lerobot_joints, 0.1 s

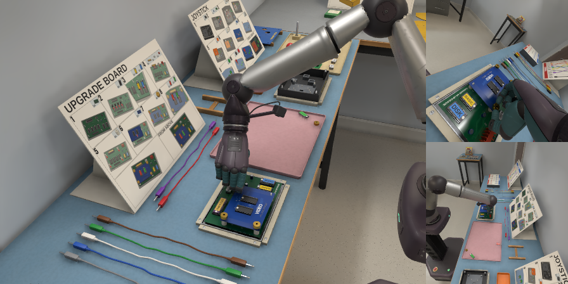R joints 19 42 35 85 16 63 -104, 524 147 31, 0 0 -100, -27 96 0, 6, tips 17 30 107, 18 58 109, 7 43 74, -10 40 66, -21 39 59. Torso joints 597. Base. Camera 276 859 693, 33 -75 -57, -92 -39 -3
{"j1.pos": 18.6, "j2.pos": 42.3, "j3.pos": 34.9, "j4.pos": 85.3, "j5.pos": 16.0, "j6.pos": 62.8, "j7.pos": -104.1, "grip.pos": 6, "thumb_x.pos": 17.3, "thumb_y.pos": 29.6, "thumb_z.pos": 106.9, "index_x.pos": 18.2, "index_y.pos": 58.0, "index_z.pos": 108.8, "middle_x.pos": 6.5, "middle_y.pos": 43.2, "middle_z.pos": 74.4, "ring_x.pos": -9.8, "ring_y.pos": 40.1, "ring_z.pos": 66.2, "little_x.pos": -21.5, "little_y.pos": 39.0, "little_z.pos": 59.4, "t1.pos": 596.7, "forward.pos": 0.0, "left.pos": 0.0, "turn_left.pos": 0.0}

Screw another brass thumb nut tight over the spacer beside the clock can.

{"j1.pos": 16.5, "j2.pos": 46.6, "j3.pos": 35.9, "j4.pos": 78.8, "j5.pos": 10.5, "j6.pos": 72.9, "j7.pos": -110.9, "grip.pos": 0, "thumb_x.pos": 18.3, "thumb_y.pos": 35.6, "thumb_z.pos": 103.9, "index_x.pos": 19.2, "index_y.pos": 54.0, "index_z.pos": 104.9, "middle_x.pos": 6.5, "middle_y.pos": 43.2, "middle_z.pos": 71.4, "ring_x.pos": -9.8, "ring_y.pos": 40.1, "ring_z.pos": 63.2, "little_x.pos": -21.5, "little_y.pos": 39.0, "little_z.pos": 57.4, "t1.pos": 596.7, "forward.pos": 0.0, "left.pos": 0.0, "turn_left.pos": 0.0}
